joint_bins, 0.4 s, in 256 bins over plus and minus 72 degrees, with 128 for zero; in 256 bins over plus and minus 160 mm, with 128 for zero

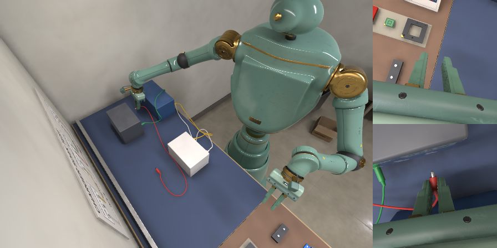R joints -6 55 22 71 82 -88 16, 329 -673 891, 22 -7 -97, -31 -95 0, 10. L joints 22 32 -26 124 54 -103 62, 486 205 1015, 63 -11 -76, -17 -99 0, 24. Torso joints 418. Base. Camera 841 116 1778, -50 -39 -77, -58 81 -3

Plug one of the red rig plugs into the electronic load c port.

137 128 122 119 127 129 123 1 128 128 128 128 128 128 128 56 128 128 128 128
